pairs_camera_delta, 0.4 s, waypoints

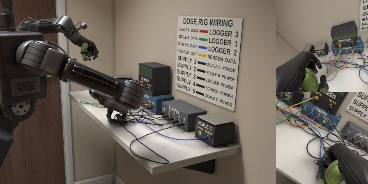R -101 143 1450, -8 89 45, 85 -17 49, 4, tips 18 33 106, 18 61 107, 7 44 74, -10 40 66, -21 39 60. L -229 -155 1533, 22 96 18, -55 28 -79, 10, tips 17 -29 106, 17 -65 108, 6 -43 74, -10 -40 66, -21 -39 59. Base. Camera 504, 1 -97 -25

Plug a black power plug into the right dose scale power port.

R: position x=+0 y=+2 z=+1 grip=+1 thumb thumb_x=+0 thumb_y=+0 thumb_z=+0 index index_x=+0 index_y=+1 index_z=+0 middle middle_x=+0 middle_y=-1 middle_z=+0 ring ring_x=+0 ring_y=+0 ring_z=+0 little little_x=+0 little_y=+0 little_z=-1 | L: thumb thumb_x=-1 thumb_y=+1 thumb_z=-1 index index_x=+0 index_y=+0 index_z=+0 middle middle_x=+0 middle_y=+0 middle_z=+0 ring ring_x=+0 ring_y=+0 ring_z=+0 little little_x=+0 little_y=+0 little_z=+0
